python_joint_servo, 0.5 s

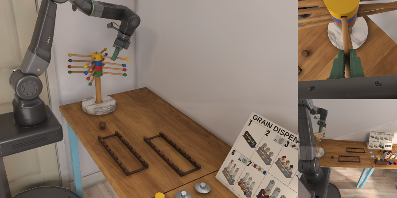R joints -5 32 70 17 94 -135, 518 43 306, -31 27 -91, 66 75 0, 9. Torso joints 484. Camera -113 -1326 800, 48 76 -44, 85 -52 2
arm.servo_j([-0.085, 0.558, 1.230, 0.300, 1.649, -2.351])
arm.gripper.move(0.009)
torso.move(0.484)

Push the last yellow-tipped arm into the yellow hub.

arm.servo_j([-0.096, 0.549, 1.245, 0.301, 1.644, -2.349])
arm.gripper.move(0.000)
